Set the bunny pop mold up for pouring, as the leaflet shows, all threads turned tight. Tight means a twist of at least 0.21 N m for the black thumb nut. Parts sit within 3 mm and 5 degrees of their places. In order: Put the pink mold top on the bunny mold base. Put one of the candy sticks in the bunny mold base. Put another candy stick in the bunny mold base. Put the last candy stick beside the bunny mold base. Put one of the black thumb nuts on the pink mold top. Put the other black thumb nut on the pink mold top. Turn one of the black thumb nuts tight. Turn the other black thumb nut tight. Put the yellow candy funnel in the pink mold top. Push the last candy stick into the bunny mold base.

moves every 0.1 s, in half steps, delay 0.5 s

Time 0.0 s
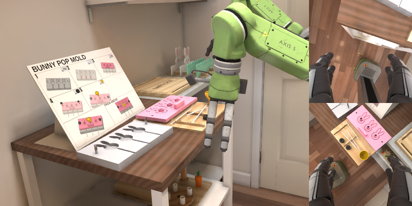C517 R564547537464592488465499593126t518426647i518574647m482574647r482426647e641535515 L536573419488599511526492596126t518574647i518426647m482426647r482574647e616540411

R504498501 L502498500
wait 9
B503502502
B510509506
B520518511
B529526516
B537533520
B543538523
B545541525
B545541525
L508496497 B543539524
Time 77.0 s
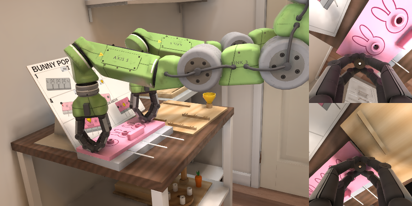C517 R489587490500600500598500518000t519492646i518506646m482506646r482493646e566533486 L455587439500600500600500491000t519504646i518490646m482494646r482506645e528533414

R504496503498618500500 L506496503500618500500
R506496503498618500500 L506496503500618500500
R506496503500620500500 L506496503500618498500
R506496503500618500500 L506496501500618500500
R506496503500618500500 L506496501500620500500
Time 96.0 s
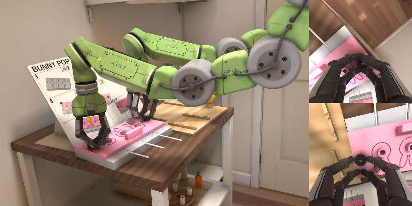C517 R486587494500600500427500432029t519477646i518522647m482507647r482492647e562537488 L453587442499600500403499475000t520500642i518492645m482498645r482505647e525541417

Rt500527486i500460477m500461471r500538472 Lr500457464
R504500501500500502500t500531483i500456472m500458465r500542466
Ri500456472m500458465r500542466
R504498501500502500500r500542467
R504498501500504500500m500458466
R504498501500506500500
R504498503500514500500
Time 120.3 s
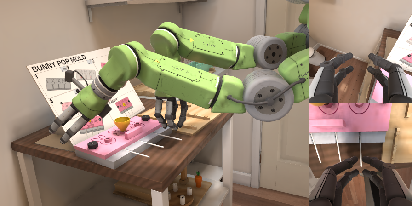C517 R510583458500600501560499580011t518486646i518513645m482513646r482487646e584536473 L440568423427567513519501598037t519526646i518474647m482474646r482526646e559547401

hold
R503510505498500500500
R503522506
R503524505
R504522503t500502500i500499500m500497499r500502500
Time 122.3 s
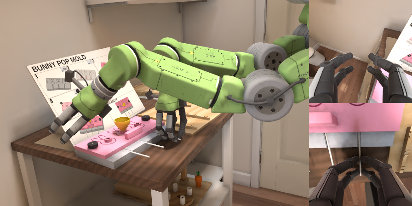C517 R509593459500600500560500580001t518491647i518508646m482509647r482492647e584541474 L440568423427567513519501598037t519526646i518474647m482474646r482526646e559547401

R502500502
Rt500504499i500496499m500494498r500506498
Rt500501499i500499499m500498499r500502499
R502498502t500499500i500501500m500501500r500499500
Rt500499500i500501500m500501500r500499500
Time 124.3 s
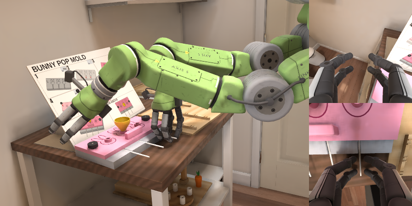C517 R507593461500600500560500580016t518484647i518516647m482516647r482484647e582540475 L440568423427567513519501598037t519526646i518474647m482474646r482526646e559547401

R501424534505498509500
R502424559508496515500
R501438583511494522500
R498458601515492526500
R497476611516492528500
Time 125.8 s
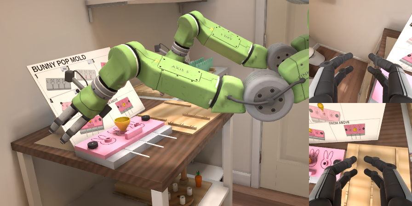C517 R503568512455587520548504588016t518484647i518516646m482516647r482484647e602544487 L440568423427567513519501598037t519526646i518474647m482474646r482526646e559547401

R501502534507500509500
R501500520505500507500
R501498510
hold
hold
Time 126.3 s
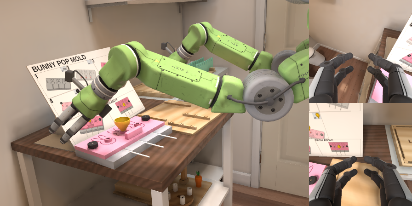C517 R502568537436571529543501590016t518484647i518516646m482516647r482484647e609551491 L440568424427567513519501598037t519526646i518474647m482474646r482526646e559547401

R502500500
hold
hold
hold
hold
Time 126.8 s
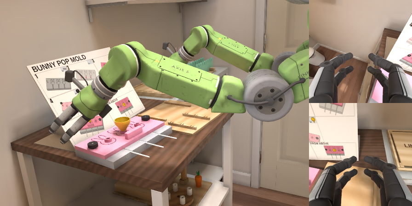C517 R502568541433567531543500590016t518484647i518516646m482516647r482484647e609553491 L440568423427567513519501598037t519526646i518474647m482474646r482526646e559547401

R502500498
hold
hold
hold
hold
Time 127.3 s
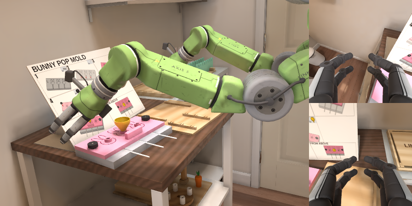C517 R502568542433567531543500590016t518484647i518516646m482516647r482484647e609553491 L440568424427567513519501598037t519526646i518474647m482474646r482526646e559547401

hold
hold
hold
hold
hold
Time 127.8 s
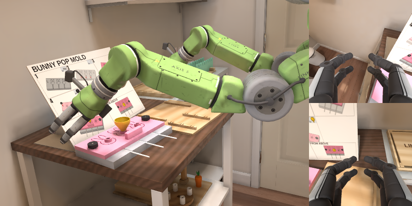C517 R502568542433567531543500590016t518484647i518516646m482516647r482484647e609553491 L440568424427567513519501598037t519526646i518474647m482474646r482526646e559547401

done
